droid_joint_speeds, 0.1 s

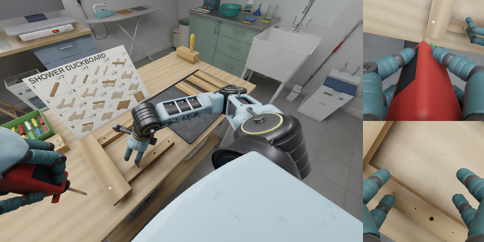R joints 48 51 -63 134 -128 84 -51, 399 -102 76, 32 22 -92, 57 -82 0, 78, tips 19 -47 131, 19 47 131, -19 47 131, -19 -47 131. L joints 111 35 -77 118 -63 103 10, 330 76 300, 0 0 -100, 20 -98 0, 16, tips 21 16 129, 19 -17 130, -19 -16 129, -19 18 130. Torso joints 740. Base. Head -46 52. Camera 107 -54 554, 43 -44 -78, -71 -70 0

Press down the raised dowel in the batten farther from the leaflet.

[-0.07, -0.01, -0.07, -0.10, -0.11, -0.11, -0.04, 0.30, 0.000, 0.000, 0.000, 0.000, 0.000, 0.000, 0.000, 0.000, 0.000, 0.000, 0.000, 0.000, 0.00, 0.00, -0.01, -0.02, -0.01, 0.00, -0.02, 0.99, 0.000, 0.000, 0.000, 0.000, 0.000, 0.000, 0.000, 0.000, 0.000, 0.000, 0.000, 0.000, -0.001, 0.000, 0.000, 0.00, 0.00, 0.00]
